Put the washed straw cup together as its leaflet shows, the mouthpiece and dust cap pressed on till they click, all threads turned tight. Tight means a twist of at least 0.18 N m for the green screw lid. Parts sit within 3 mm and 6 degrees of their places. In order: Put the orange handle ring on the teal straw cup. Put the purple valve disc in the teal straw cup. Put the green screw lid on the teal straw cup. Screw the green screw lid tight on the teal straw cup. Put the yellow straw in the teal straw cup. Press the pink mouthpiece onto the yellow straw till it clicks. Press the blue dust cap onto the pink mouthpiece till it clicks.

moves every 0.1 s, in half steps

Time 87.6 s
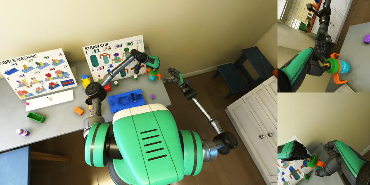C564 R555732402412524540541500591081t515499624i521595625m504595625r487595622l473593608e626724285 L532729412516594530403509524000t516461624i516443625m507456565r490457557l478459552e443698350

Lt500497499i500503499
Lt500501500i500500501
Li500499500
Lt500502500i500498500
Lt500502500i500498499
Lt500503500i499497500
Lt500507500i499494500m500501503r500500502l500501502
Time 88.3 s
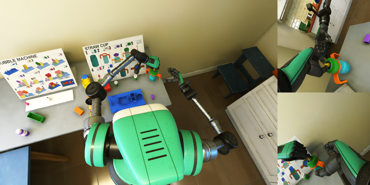C564 R555732402412524540541501591081t515499624i521595625m504595625r487595622l473593608e626724285 L532729412516594530403509524001t516464624i516440625m507456564r490457557l478459552e443698350

Lt499507500m500501505l501503503
Lt500506500r501503504l500501505
Lr500501503
L500494500m499500502l500500502
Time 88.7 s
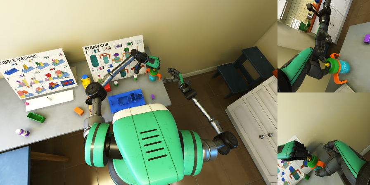C564 R555732402412524540541500591081t515499624i521595625m504595625r487595622l473593608e626724285 L532729412516594530403509524010t515471624i515435625m507457569r490459561l478461556e443698350

L500482500m499500502r500500502l501500502
L490468497500498502500t500504500i500496500r500500502
L475456493498494502500m500500502r500500502
L449452488498488500500m500500502r500500502l500500502
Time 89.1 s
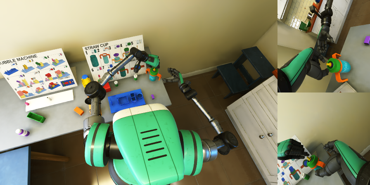C564 R555732402412524540541501591081t515499624i521595625m504595625r487595622l473593608e626724285 L530723412514594530403508522014t515474624i515432625m506457571r490459563l479461558e441696350

L420452481500480500500m500500502r500500502e414482480
L396462474500474500500m500500502e393484470
L386472471498472500500m500499502r500501501e390488458
L384484473498472502500t500501501r500501501
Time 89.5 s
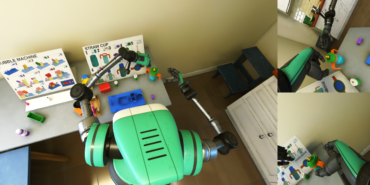C564 R555732402412524540541501591081t515499624i521595625m504595625r487595622l473593608e626724285 L511716407509594532401508506016t515475624i515431625m506457574r490459565l478461560e422693344

L384492473498472502500
L382500473498470502500
L382500473498470502500
L382500473498472502500
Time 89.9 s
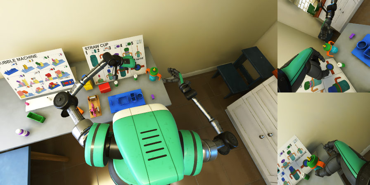C564 R555732402412524540541501591081t515499624i521595625m504595625r487595622l473593608e626724285 L488715401502595532401507486017t515476625i515431625m506456574r490460566l479461560e403693331

L382498473498472502500
L380500473498472502500e435486416
L382500473498472502500e441482413
L382500473498472502500
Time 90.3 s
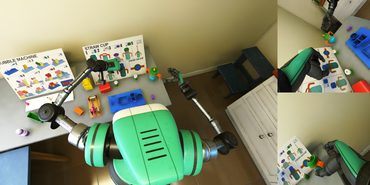C564 R555732402411524540541500591081t515499624i521595625m504595625r487595622l473593608e626724285 L464715396495595532406506467017t515476625i515431625m506456574r490460566l479461560e390691314

L382500473498472502500
L383500471498472502500
L383500471498472502500
L382498473498472502500
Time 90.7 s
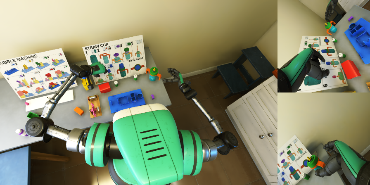C564 R555732402412524540541500591081t515499624i521595625m504595625r487595622l473593608e626724285 L440715390488595529414505449017t515476625i515431625m506456574r490460566l479461560e382688296

L384500473498472502500
L382500473500472504500
L382500473500472504500
L382498473500472502500
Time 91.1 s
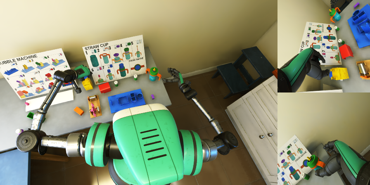C564 R555732402412524540541500591081t515499624i521595625m504595625r487595622l473593608e626724285 L416715384481595526426504433017t515476625i515431625m506456574r490460566l479461560e381684280

L384498473498472502500e502492446
L383500471498472502500e504498450
L382500473498472502500e505498458
L382500473500472502500e504498460
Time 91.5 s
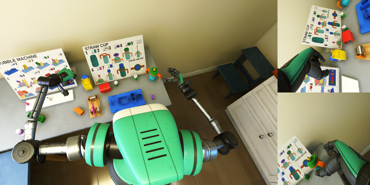C564 R555732402412524540541500591081t515499624i521595625m504595625r487595622l473593608e626724285 L396715379477595521439503421017t515476625i515431625m506456574r490460566l479461560e381683269

L384500473500472502500
L385502471500470504500
L385512471498470504500
L386520473498472502500
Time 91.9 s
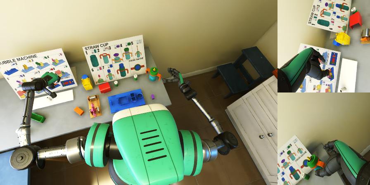C564 R555732402412524540541500591081t515499624i521595625m504595625r487595622l473593608e626724285 L369716372471595515458502409017t515476625i515431625m506456574r490460566l479461560e382682263

L388530473498472502500
L392540474500470502500
L396548474500470504500
L396554476500472504500
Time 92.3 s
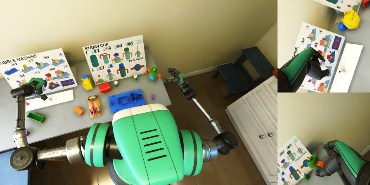C564 R555732402412524540541500591081t515499624i521595625m504595625r487595622l473593608e626724285 L347723367469595508477501403017t515476625i515431625m506456574r490460566l479461560e382681262

L398558477500472504500
L398558477500472504500
L398558477500472504500
L398556477500472502500e494516536
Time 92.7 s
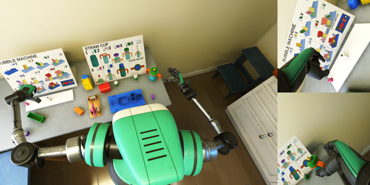C564 R555732402412524540541500591081t515499624i521595625m504595625r487595622l473593608e626724285 L326735362466594501497500400017t515476625i515431625m506456574r490460566l479461560e382682266

L400556477500472502500e493520544
L412552480500476504500e495522542
L427540486500480504500
L453526491500486502500
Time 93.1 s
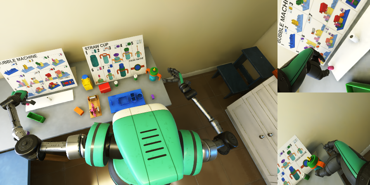C564 R555732402412525540541500591081t515499624i521595625m504595625r487595622l473593608e626724285 L307745357466594495514499401017t515476625i515431625m506456574r490460566l479461560e380686275

L478510498
hold
hold
hold
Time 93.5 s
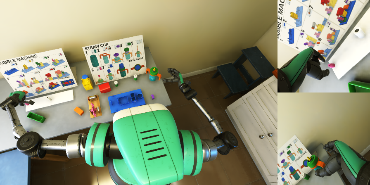C564 R555732402412524540541500591081t515499624i521595625m504595625r487595622l473593608e626724285 L305747357466594494517500401017t515476625i515431625m506456574r490460566l479461560e380687277

L500514502500500502500
L500526502502500504500
L500532502
L500528500t500496500i500502500
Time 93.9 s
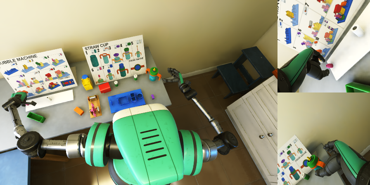C564 R555732402412524540541500591081t515499624i521595625m504595625r487595622l473593608e626724285 L304751357464593494517500401017t515476625i515431625m506456574r490460566l479461560e380687278

L502528500t500494500i500504500
L502524500t500494500i500504500
L500516500t500495500i500504500
Lt500495500i500504500
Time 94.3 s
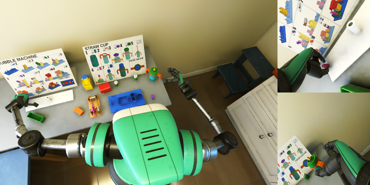C564 R555732402412524540541500591081t515499624i521595625m504595625r487595622l473593608e626724285 L305756357464593494517501401010t515470625i515434625m506456574r490460566l479461560e380688279

L500500500t500495500i500504500
Lt499495500i500505500
Lt500499500i500501500
Lt501494498i501506498m500500499r500500499l500500499
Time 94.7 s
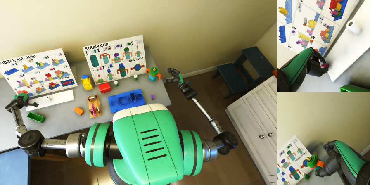C564 R555732402412524540541500591081t515499624i521595625m504595625r487595622l473593608e626724285 L305756357464593494517501401005t515466625i515437626m506456574r490460566l479461560e380688279

Lt501489496i501510497m500500497r500500497l501500497
Lt501486495i502513496
Li502512496m500500497r500500497
L504486500500502500500i502513496m500500497r500500497l501500497
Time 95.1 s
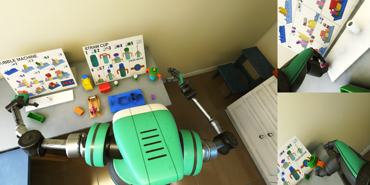C564 R555732402412524540541500591081t515499624i521595625m504595625r487595622l473593608e626724285 L305756357464593494517501401002t515464624i515438625m506456572r490460563l479461557e380688279

L510462501m500500497
L535448508500508500500m500500497r500500497
L573452516500520500500m500500497r500500497l500500498
L602462523500528500500
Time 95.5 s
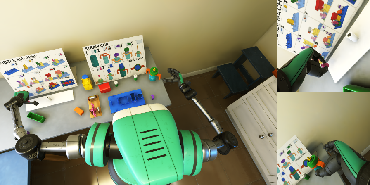C564 R555732402412524540541500591081t515499624i521595625m504595625r487595622l473593608e626724285 L309749358464593496513501401003t515465624i515438625m506456568r490460560l479461555e381686273

L612466525500530498500m500500497r500499498l500499498
L612468525500530498500
L612468525500530498500m500500497r500499499
L614470525498530498500m500500497r499499499l500499499e505496476
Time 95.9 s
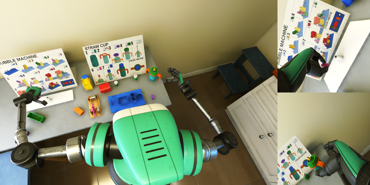C564 R555732402412524540541500591081t515499624i521595625m504595625r487595622l473593608e626724285 L334741364463593504490501401003t515465624i515438625m507456565r491459558l479460552e382682264

L614468527498530498500e504500482
L614468527500530498500
L612468527500530498500m500499500r500499499l500499499
L614468527500530498500
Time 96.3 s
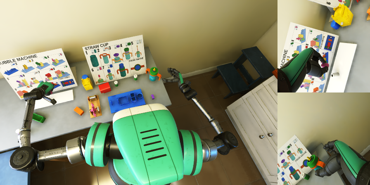C564 R555732402412524540541500591081t515499624i521595625m504595625r487595622l473593608e626724285 L357735369465593511470500405003t515465624i515438625m507456563r490459557l478459552e383681261

L614472527500532498500
L614474527500532498500r500498499
L616478527500530498500
L616480527500530498500
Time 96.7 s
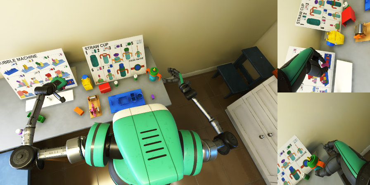C564 R555732402412524540541500591081t515499624i521595625m504595625r487595622l473593608e626724285 L380729375468593519450500414003t515465624i515438625m507455563r490457556l478458551e382681263

L616484527500530498500e492516533
L614484527500530500500
L614484527500530500500
L616486525498530498500
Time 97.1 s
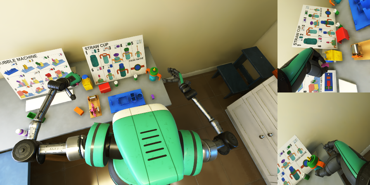C564 R555732402412524540541500591081t515499624i521595625m504595625r487595622l473593608e626724285 L403726381473593525433500426003t515465624i515438625m507455563r490457556l478458551e381684271

L616484527500530498500
L616484527500530500500
L614486527500530500500
L616486525500530498500
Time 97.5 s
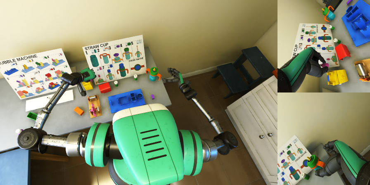C564 R555732402412524540541500591081t515499624i521595625m504595625r487595622l473593608e626724285 L426723386478593529419499442003t515465624i515438625m507455563r490457556l478458551e381686285

L616484525500530498500
L616484525500530500500
L614484527500530500500
L614486527500530500500
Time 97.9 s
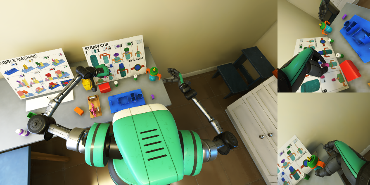C564 R555732402412524540541500591081t515499624i521595625m504595625r487595622l473593608e626724285 L447721391484593532409500458003t515465624i515438625m507455563r490457556l478458551e385690303

L614486527500530498500e544508591
L616486525502530498500e551504588
L616488525502530500500e555504585
L616496525502530500500
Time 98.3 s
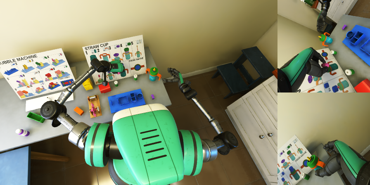C564 R555732402412524540541500591081t515499624i521595625m504595625r487595622l473593608e626724285 L470718397492593535403500478003t515465624i515438625m507455563r490457556l478458551e395691322

L616500527500530500500
L614502527500528498500
L614504525500528500500
L614506523502530500500e590500562
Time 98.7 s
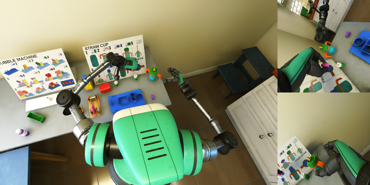C564 R555732402412525540541500591081t515499624i521595625m504595625r487595622l473593608e626724285 L496718403500594535400500501003t515465624i515438625m507455563r490457556l478458551e411693338

L616506525502530500500e596498555
L614506527502530498500e603496550
L614506527502530498500
L600506523502526500500
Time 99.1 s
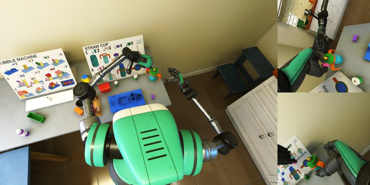C564 R555732402412524540541500591081t515499624i521595625m504595625r487595622l473593608e626724285 L520720409508593535402500522003t515464624i515438625m507455563r490457556l478458551e432693348

L581504517502520500500
L551500512502514500500
L524500505
hold
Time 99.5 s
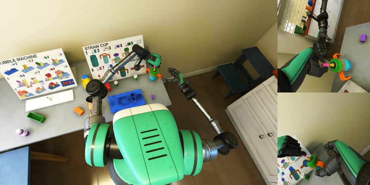C564 R555732402412524540541501591081t515499624i521595625m504595625r487595622l473593608e626724285 L532720411511593534406499533003t515464624i515438625m507455563r490457556l478458551e445692351

L498500502500498498500
hold
L498500500500500498500t502486495i503516494
L496504498501500494500t502480492i504522491
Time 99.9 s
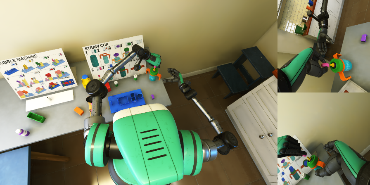C564 R555732402412524540541500591081t515499624i521595625m504595625r487595622l473593608e626724285 L532720411512593534405500532003t515464624i515438625m507455563r490457556l478458551e445693351

L492510497501500490500t502479492i504523491
L492514497499500492500
L496516498t502482494i503519493
L500518498t502489497i502510497m500500499
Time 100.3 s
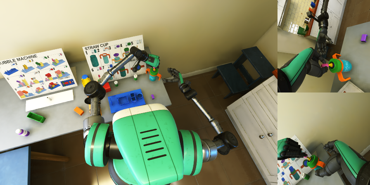C564 R555732402412525540541500591081t515499624i521595625m504595625r487595622l473593608e626724285 L531723411517593534405505532002t515464624i516440625m507455563r490457556l478458551e442696351

L502520498t502491497i501508497
L500520500
L500526500t503487496i502510497
L500526502t503487496i502511497m500500501
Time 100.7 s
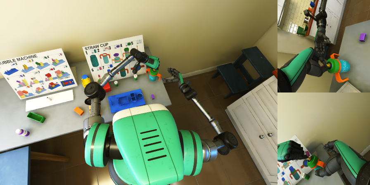C564 R555732402412524540541500591081t515499624i521595625m504595625r487595622l473593608e626724285 L531727411517593534405505532000t516458622i517446623m507455562r490457556l478458551e442698350

L500520500t500498499i500501500
Lt499506502i499494502m499502512r500503510l501503509
Lt499507502i499495502
L500494500t500498500i500502500m500501508r500502508l500502506
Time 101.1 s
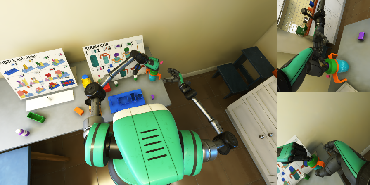C564 R555732402412524540541500591081t515499624i521595625m504595625r487595622l473593608e626724285 L531729411517593534405505532000t516461623i516442625m506457571r490459563l479461557e442699350

L500488500t500494498i501507498m500499500r499500500l500499500
L500484500t500491497i501508497m500500497r500500497l500500497
L500484500t500493498i501507498m500500497l501500497
Lt501493498i501506498m500500497r500500497l501499498
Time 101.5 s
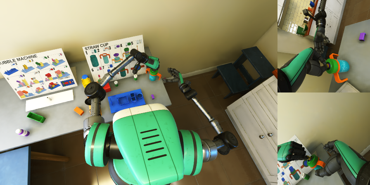C564 R555732402412524540541500591081t515499624i521595625m504595625r487595622l473593608e626724285 L531727411516593534405505532000t516458622i517446623m506457571r490460562l479461557e442698350

Lt499505502i499496502m500500504r500500504l500500503
L500498498t500502501i500498501r500500504
Lt501494498i501506498m500500502r500500502l500500501
L500498500t500503501i500499501m500500501r500500501l500500501
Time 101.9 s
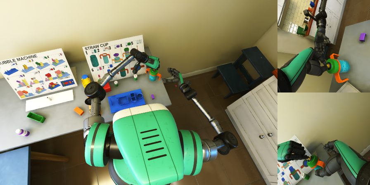C564 R555732402412524540541500591081t515499624i521595625m504595625r487595622l473593608e626724285 L531726411516593534405505532000t515459623i517445624m506457574r490460565l479461559e442698350

hold
Li499498501
hold
hold
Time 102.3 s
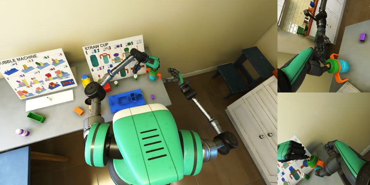C564 R555732402412524540541500591081t515499624i521595625m504595625r487595622l473593608e626724285 L531726411516593534405505532000t515462624i516444626m506457574r490460566l478461559e442698350

hold
hold
hold
hold
